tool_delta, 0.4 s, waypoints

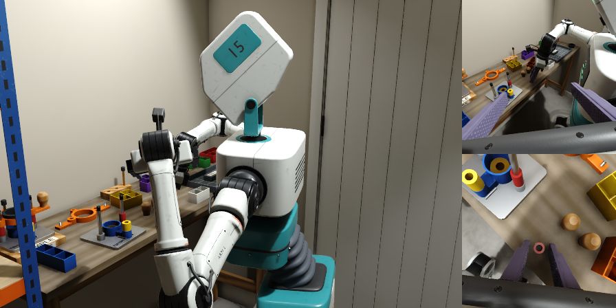R -230 646 1488, -32 95 -3, -10 0 100, 39. L -161 367 1124, -6 46 89, 97 -16 16, 128. Base. Camera 1515, 0 28 96, 100 0 0

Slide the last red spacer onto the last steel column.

R500500500500500500461 L500500500 B500500500
